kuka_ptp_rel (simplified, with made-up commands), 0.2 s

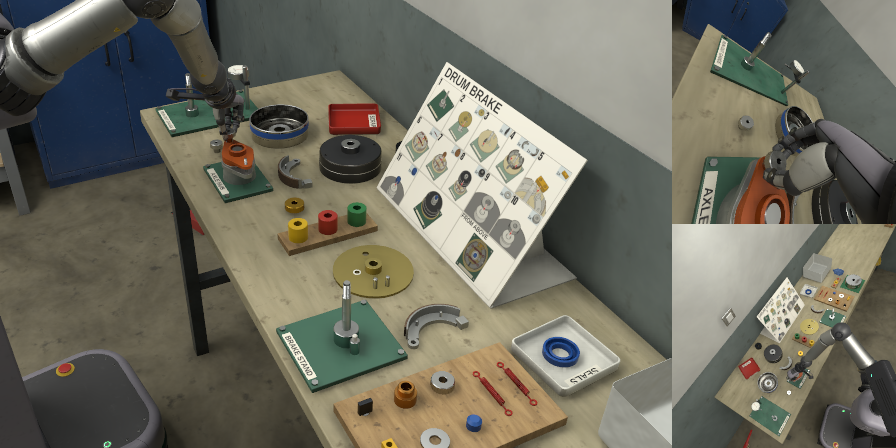R joints 130 28 17 113 12 4 -67, 490 -98 94, 0 1 -100, 78 63 0, 20, tips 13 21 104, 20 54 105, 5 55 105, -8 36 47. Torso joints 835. Base. Camera -157 -1414 898, 47 66 -59, 82 -58 0

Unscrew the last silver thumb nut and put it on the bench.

PTP_REL {A1 -5.68, A2 1.71, A3 5.48, A4 -11.07, A5 -6.53, A6 -22.14, A7 -15.57}
GRIP(5.3)
SET_torso({t1 -1.5})
